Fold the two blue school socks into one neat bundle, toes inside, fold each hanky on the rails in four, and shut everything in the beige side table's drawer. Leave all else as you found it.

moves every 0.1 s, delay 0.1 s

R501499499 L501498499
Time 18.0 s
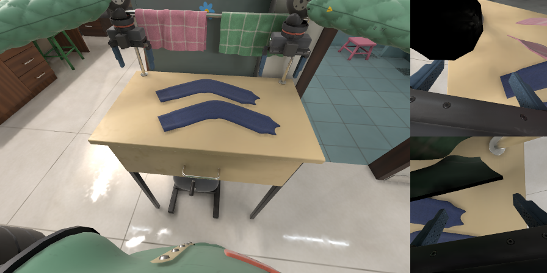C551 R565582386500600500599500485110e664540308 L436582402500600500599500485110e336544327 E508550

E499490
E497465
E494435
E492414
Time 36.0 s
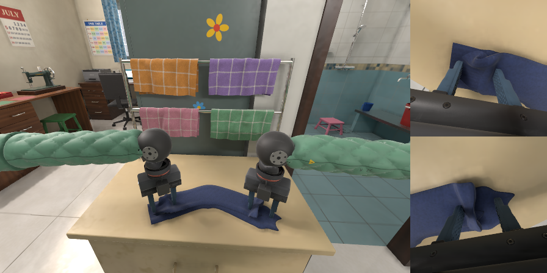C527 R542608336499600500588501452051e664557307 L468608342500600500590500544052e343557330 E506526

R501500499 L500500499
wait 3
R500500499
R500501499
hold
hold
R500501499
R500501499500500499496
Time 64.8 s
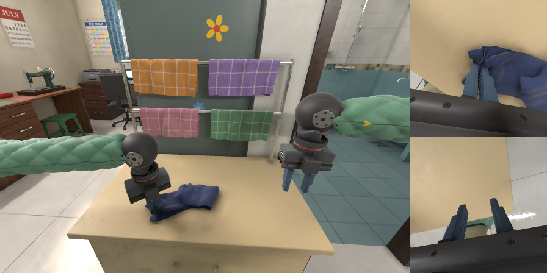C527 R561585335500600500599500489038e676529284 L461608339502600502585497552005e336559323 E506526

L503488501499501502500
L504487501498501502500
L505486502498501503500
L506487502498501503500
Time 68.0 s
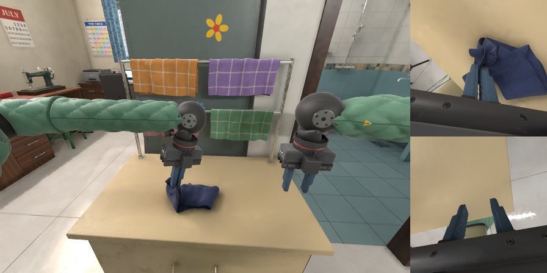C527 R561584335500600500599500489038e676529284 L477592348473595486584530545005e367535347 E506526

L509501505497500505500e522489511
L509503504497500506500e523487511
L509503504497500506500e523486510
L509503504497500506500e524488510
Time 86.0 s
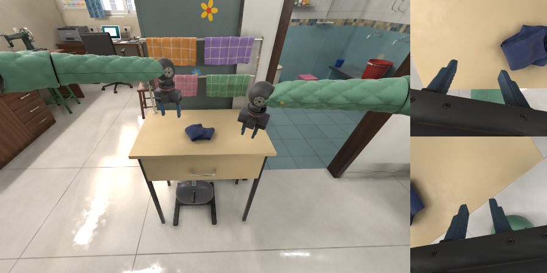C540 R545618389499597523587512452035e657541321 L460611421500600500596500471075e364533341 E500539

R477504478506515506500 L509499499500518500504
R477507478507514507497 L509500499500517500500
R476510476507514507500 L509500499501518500505
R476512476507514507500 L509500500501518500500
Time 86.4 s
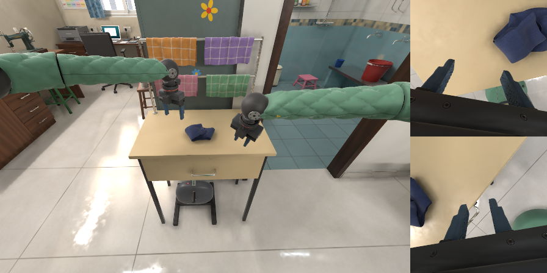C540 R536621381497595532573524436035e655545324 L464612421500600500585500447084e367535343 E500539

R475514476507515507500 L510500499500518500504
R475516478507514506500 L510500499500517500500e513505509
R474518479506514506500 L510500499500518500505e512504508
R475520482507514507500 L510500500500518500500e514504509
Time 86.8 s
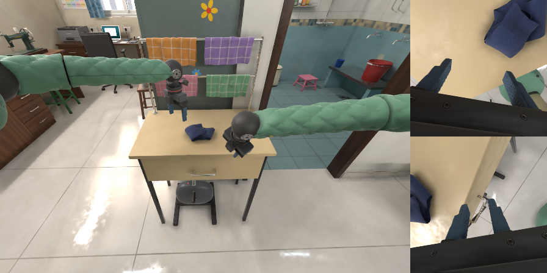C540 R526628372496591542556537426032e648553330 L468612421500600500568500427093e370535345 E500539

R476521484507514507497 L511501500500517500505
R476522487507514507500e473529519 L512500500500517500500
R476522490507514507500 L512501500500517500504
R476524494507514507500 L513501500501518500500
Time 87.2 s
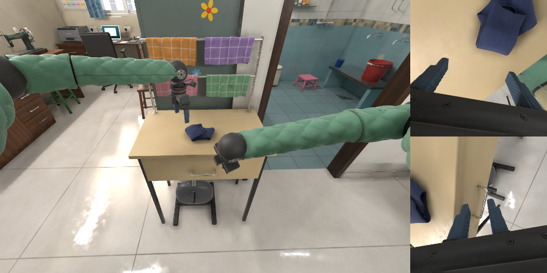C540 R516637366497586552535549420029e638564338 L473613422500600500548500412102e373536347 E500539

R476525499507513507500 L515502500501518500504
R476528503507511507500 L517504499500517500500
R477532506506510507500 L518507499500516500503
R480532509506509507500e478534505 L517508500500514500500e519508510
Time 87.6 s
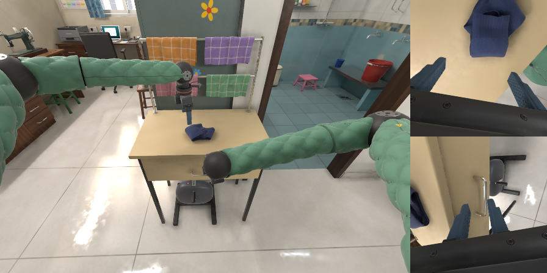C540 R506649366499580560515559421029e627580343 L480615422500600500524500403109e378539350 E500539

R483528510506507506500e482529503 L516507500500512500500
R487521508504505505500e486523501 L513504500500509500500
R492515504503504503500e491515501 L508503499500506500500
R496507502e495509500 L505500499
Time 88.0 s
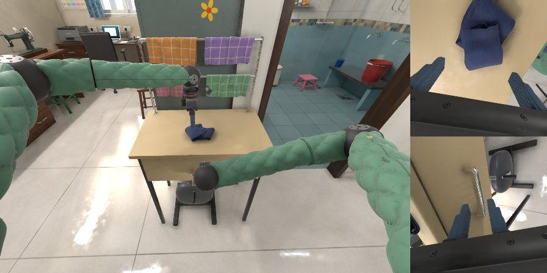C540 R499660370499576565503565424029e621589344 L486618422500600500508500400109e383540352 E500539

Re499503500
hold
hold
hold
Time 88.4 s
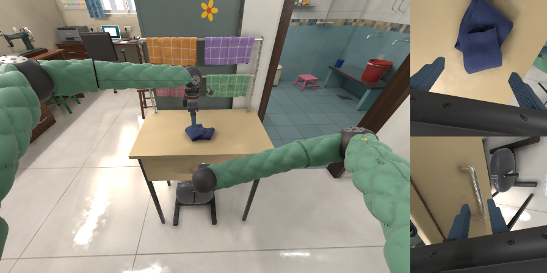C540 R499661370499575566502566425029e621590344 L486619422500600500507500400109e383540352 E500539

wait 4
R500503502500500500497
R500507506
R499511509
R499512510
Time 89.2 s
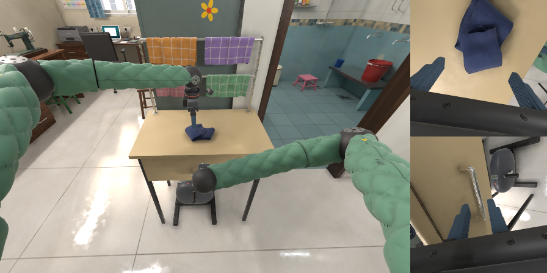C540 R499663372499575566502566425026e620591344 L486619422500600500507500400109e383540352 E500539

R500513511
R500513511
R500511509
R500509507
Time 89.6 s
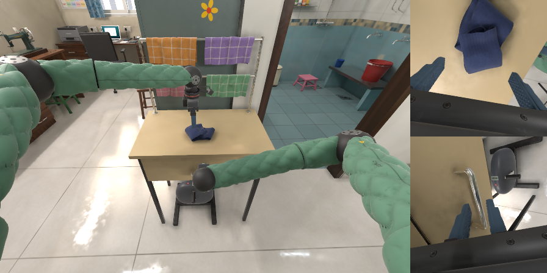C540 R499669377499575566502566425026e620594343 L486619422500600500507500400109e383540352 E500539

R500504504
hold
hold
R500499499500500500493
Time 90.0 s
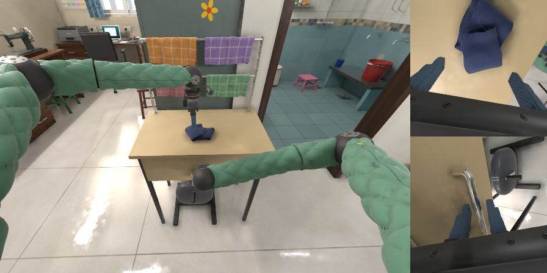C540 R499671379499575566502566425026e619594343 L486619422500600500507500400109e383540352 E500539

hold
hold
R500498499500500500492
hold
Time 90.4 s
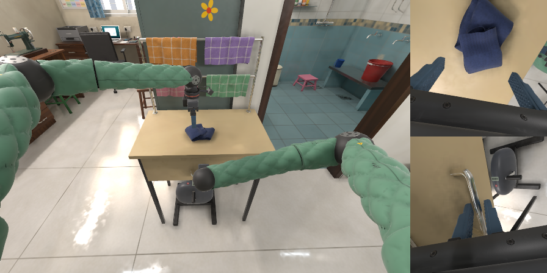C540 R499672379499575566502566425011e619594343 L486619422500600500507500400109e383540352 E500539

hold
R500499499500500500496
hold
hold
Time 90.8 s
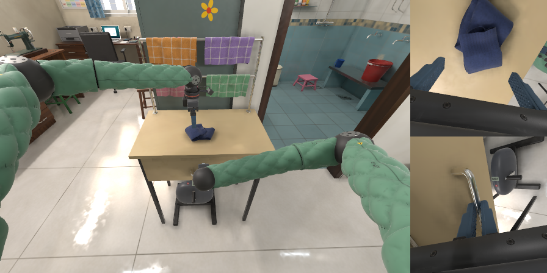C540 R499671379499575566502566425010e619594343 L486619422500600500507500400109e383540352 E500539

hold
R500499499500500501497
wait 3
R500499496
R500499494
R500499489
R501499486
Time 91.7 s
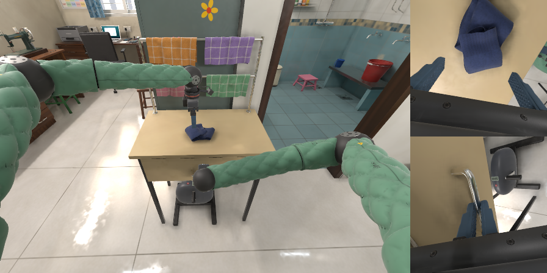C540 R499671378499575566502566425010e620594343 L486619422500600500507500400109e383540352 E500539

R501499482
R501499481
R501499480
R501499479
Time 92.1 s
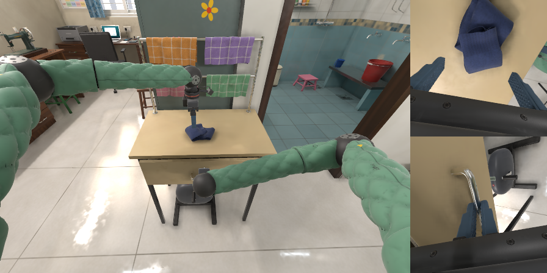C540 R499671371499575566502566425010e620597342 L486619422500600500507500400109e383540352 E500539

R501499479
R501499479
R501499480
R501499479 L501498499
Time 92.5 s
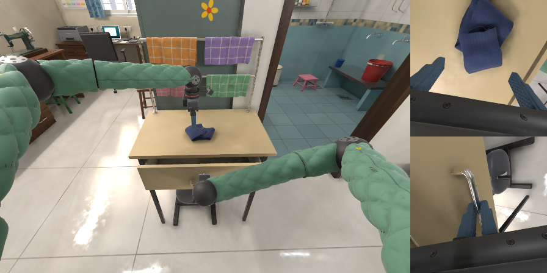C540 R499671363499575566502566425010e620599341 L486619422500600500507500400109e383540352 E500539

R501499479
R501499479
R501499480
R500499480
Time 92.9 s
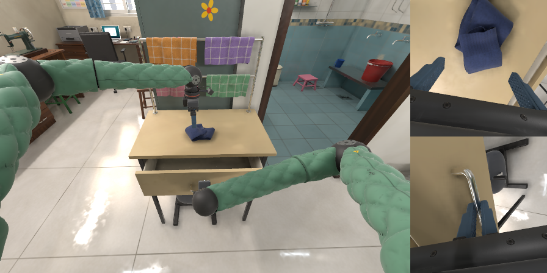C540 R499671355499575566502566425010e620602340 L487618422500600500507500400109e383540352 E500539

R500499480
R500499479
R501499479
R501499480
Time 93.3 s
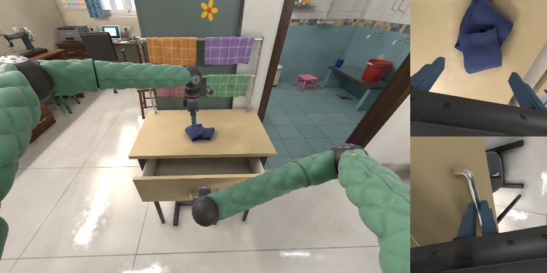C540 R499671347499575566502566425010e619605339 L486618422500600500507500400109e383540352 E500539

R500499483
R500499485
R500499488
R500499491
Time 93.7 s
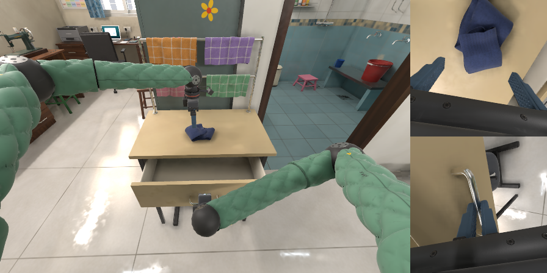C540 R499671340499575566502566425010e616603342 L486618422500600500507500400109e383540352 E500539

R500499495
hold
hold
R500499498e493483509
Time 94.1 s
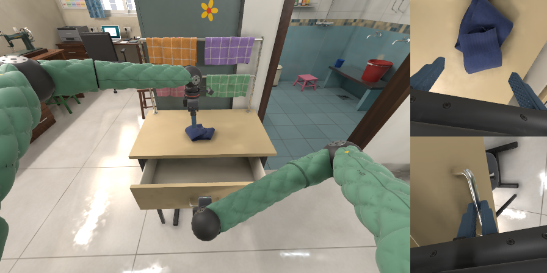C540 R499671339499575566502566425010e615603342 L486618422500600500507500400109e383540352 E500539

R500499497e492482510
R500499496e496490505
R500499493e498499501
R500499493e498499501
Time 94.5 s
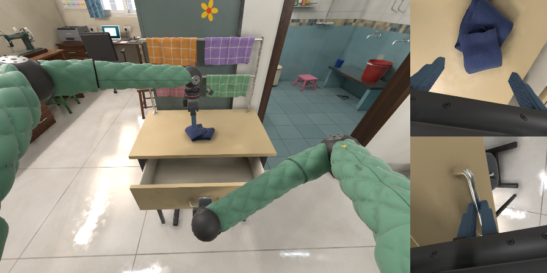C540 R500671338499575566502566425010e612598346 L487619422500600500507500400109e383540352 E500539

R500499492e498499501
R500499493e498499500
R500499492e498499500
R500499493e498499500
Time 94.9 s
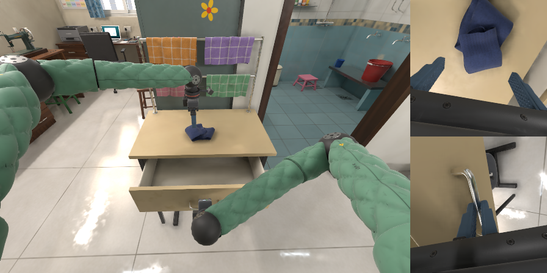C540 R500671336499575566502566425010e611597346 L486618422500600500507500400109e383540352 E500539

R500499493e498498501
R500499493e498499501
R500499492e498499501
R500499492e498498501
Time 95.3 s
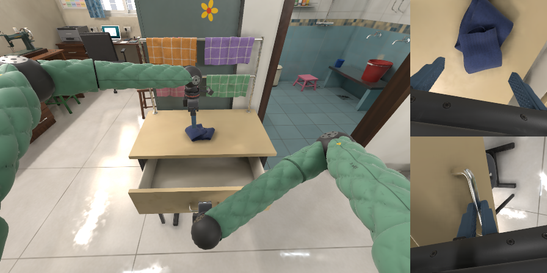C540 R500671333499575566502566425010e609597347 L486618422500600500507500400109e383540352 E500539

R500499493e498499500
R500499493e499499500
R500499493e499498501
R500499493e498499500
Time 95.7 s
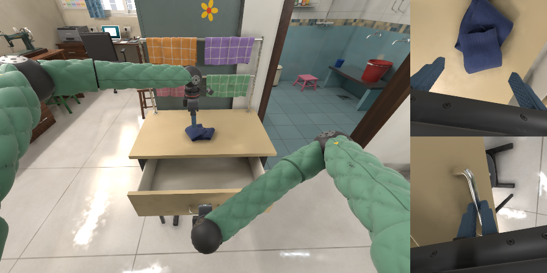C540 R500671331499575566502566425010e607596348 L486618422500600500507500400109e383540352 E500539

R500499492e498500500
R500499492e499500500
R500499493e497499500
R500499493e498499500
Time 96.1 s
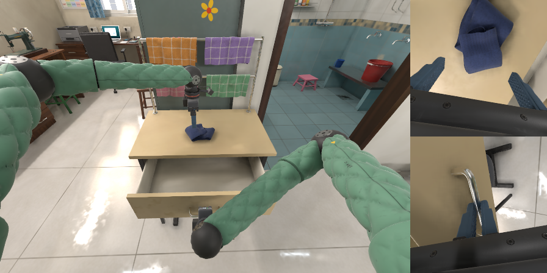C540 R500671328499575566502566425010e605596349 L486618422500600500507500400109e383540352 E500539

R500499492e499500500
R500499492e499500500
R500499492e499498501
R500499493e499499500
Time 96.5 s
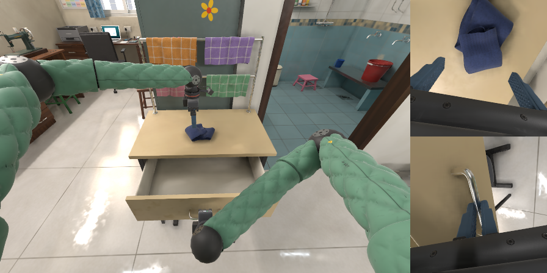C540 R500671326499575566502566425010e604596350 L487618422500600500507500400109e383540352 E500539

R500499492e498499500
R500499492e499500500
R500499492e498499500
R500499493e499499500
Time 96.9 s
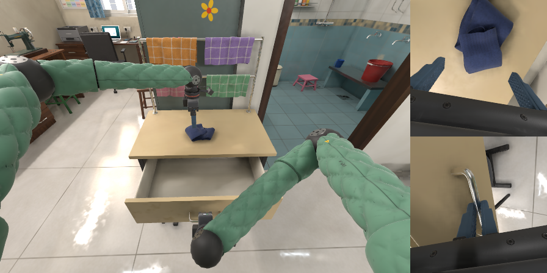C540 R500671323499575566502566425010e601596351 L487618422500600500507500400109e383540352 E500539

R500499493e499499500
R500499492e499500500
R500499492e499500500
R500499492e498499500
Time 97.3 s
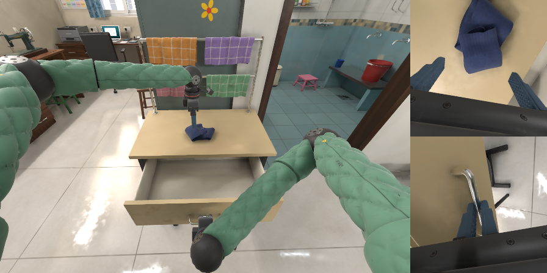C540 R500671321499575566502566425010e600596351 L487618422500600500507500400109e383540352 E500539

R500499492
R499499493
R499499493
R499499492e498499501
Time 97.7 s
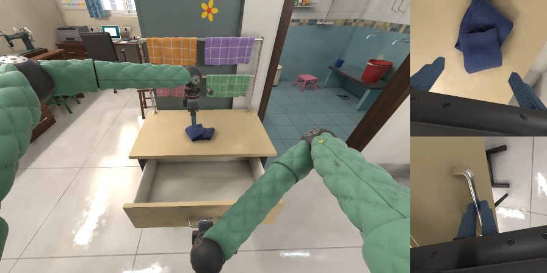C540 R500671318499575566502566425010e598597351 L486619422500600500507500400109e383540352 E500539

R499499492e497498501
R499499493e499499500
R499499493e499499500
R499499492e499500500
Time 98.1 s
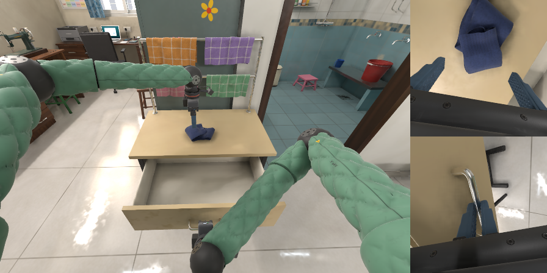C540 R500671316499575566502566425010e595597352 L487619422500600500507500400109e383540352 E500539

R499499492e499500500
R499499492e499500500
R499499492e499500500
R499499493e501501499
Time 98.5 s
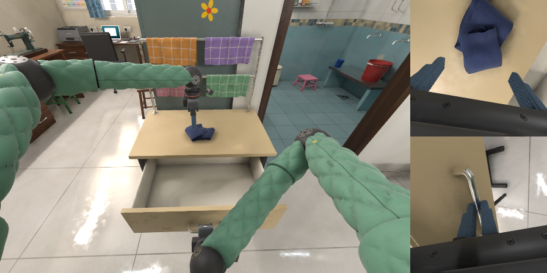C540 R500671313499575566502566425010e593597353 L486619422500600500507500400109e383540352 E500539

R499499494e501500499
hold
hold
R499499498
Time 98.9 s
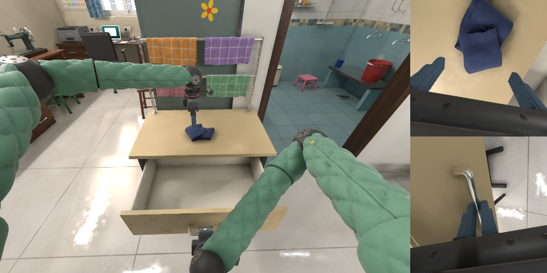C540 R500671312499575566502566425010e592598353 L487619422500600500507500400109e383540352 E500539

hold
R500499499500500500500
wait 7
R500499499500500500510 L501499499
R500499499500500500516
L502501500
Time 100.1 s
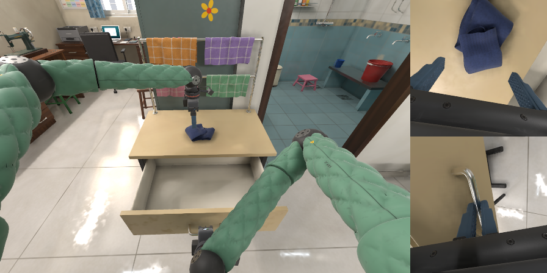C540 R500671312499575566502566425026e592598353 L487619423500600500507500400109e384540352 E500539

R501498499 L503502500501501500500
R500496496498501501500 L504502500
R499493493495501501500 L504502500500501500500
R499492493494501501500 L504503500
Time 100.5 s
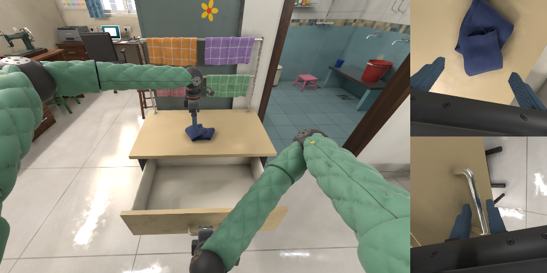C540 R500670310499577564501564423026e593598352 L488620423500600500506500400109e385541353 E500539

R500492495494500500500 L504503500
R500490495493500500500 L504503501500501500500
R499486494490500500500 L504503501
R497481494487500500500 L504504500
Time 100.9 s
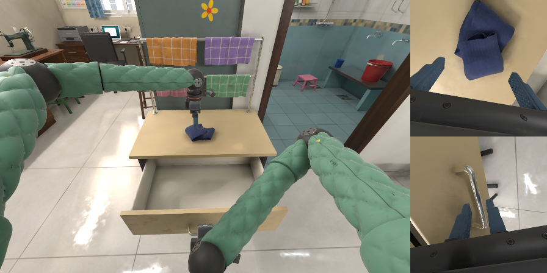C540 R499666308499584554501554416026e597596352 L489622424500600500504500400109e386542354 E500539

R497477496485500500500 L504503499
R496472500485500499500 L503503499500501500500
R496468502484500499500e522471501 L503503500
R497467504485500500500e524471499 L502503500501501500500
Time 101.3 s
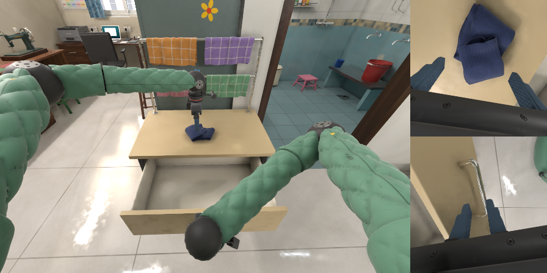C540 R498655308500594535501535406026e603587353 L490624424500600500504500400109e387543354 E500539

R499464507486500500500e526471497 L502503499
R500464515489500500500e526469496 L502503499500501500500
R500463522492500500500 L502504499
R501466526495500500500 L502504499500501500500
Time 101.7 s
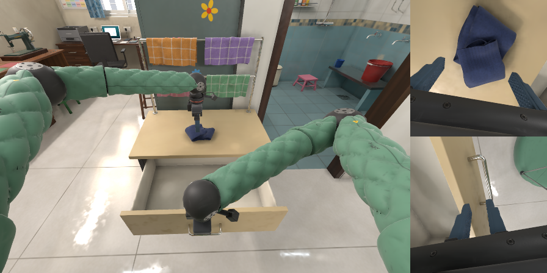C540 R497641314500598519501519402026e612574352 L491626424500600500502500400109e388545355 E500539

R504470527496500500500 L501504499
R510474527 L501504499
R518477526501500500500 L501504499
R526479526 L502504499
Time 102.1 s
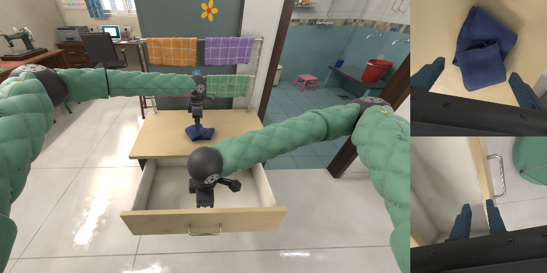C540 R501630326499599516501516401026e622565348 L492629424500600500502500400109e388546355 E500539

R533480526502500500500e547482475 L501503499
R538481525502500500500e548483471 L501504499
R539481525e547485468 L501504499e507506503
R539482526501500500500e545489467 L500505499
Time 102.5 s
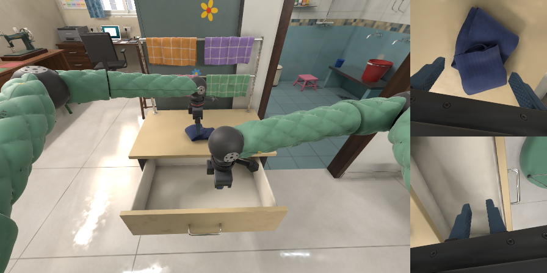C540 R516621336499598518501518402026e641556337 L492630424500600500502500400109e389546355 E500539

R537481528502500500500 L500501500
R534484526502500500500 L500506498
R531481528503500500500 L500504499
R529480528503500499500 L499503499
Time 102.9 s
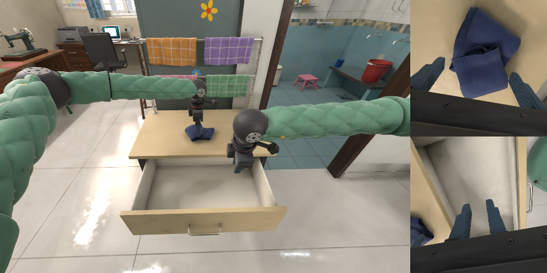C540 R531615348499598520501520402026e656553323 L492633424500600500502500400109e389548356 E500539

R529481528503500499500 L499504498
R528481528503500500500e519493478 L499503496
R529480529504500500500e518492478 L499503495
R527481528504501500500 L499502495
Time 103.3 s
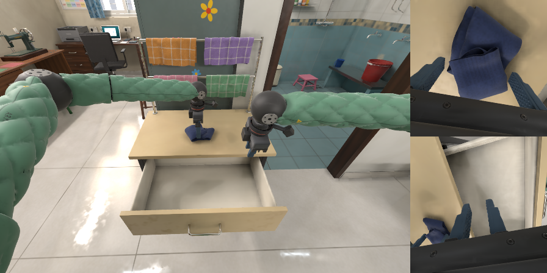C540 R543608360499597525502525403026e665549313 L492635423500600500502500400109e388549355 E500539

R528481529504500500500 L499504495
R528480530503500500500 L499503497
R528481529503500499500 L499504498
R527482529504500499500 L499504498
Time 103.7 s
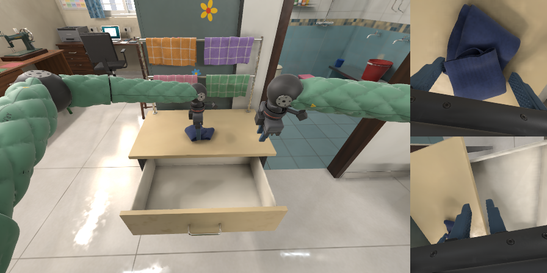C540 R555600373499596529502529404026e670547305 L492637422500600500502500400109e388550355 E500539

R526482529504500500500 L499504499
R523483526503500500500e503497494 L499503499
R520485523503500500500e503497495 L499502499
R514489516e501498498 L499501499
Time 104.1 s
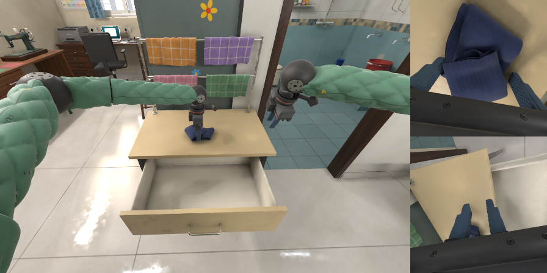C540 R566594384499594533502533406026e673546300 L492639422500600500502500400109e388551355 E500539

R509492510 L499501499
R504494505
hold
hold
